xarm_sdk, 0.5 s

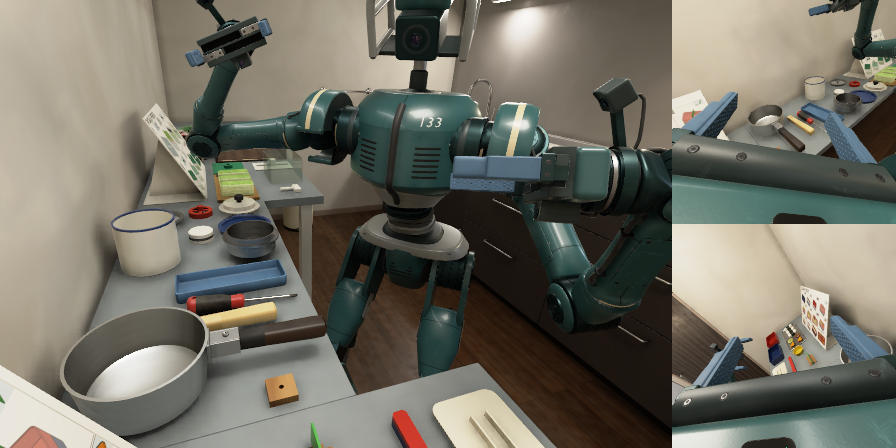R 388 -207 1302, 80 60 -7, 53 -75 -38, 110. L 453 185 1170, 20 -98 -7, -91 -16 -38, 110. Base. Camera 870 242 1280, -81 -42 -40, -47 88 3
right.set_servo_cartesian([387.8, -206.6, 1301.6, -100.4, -67.0, -43.5])
right.set_gripper_position(850)
left.set_servo_cartesian([452.9, 184.5, 1170.0, -100.5, -67.3, -158.7])
left.set_gripper_position(850)
base.move(0.0, 0.0, 0.0)

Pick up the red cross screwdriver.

right.set_servo_cartesian([386.6, -206.4, 1302.2, -100.3, -67.0, -43.6])
left.set_servo_cartesian([451.9, 184.7, 1170.5, -100.4, -67.2, -158.8])
base.move(11.7, -5.9, 0.3)
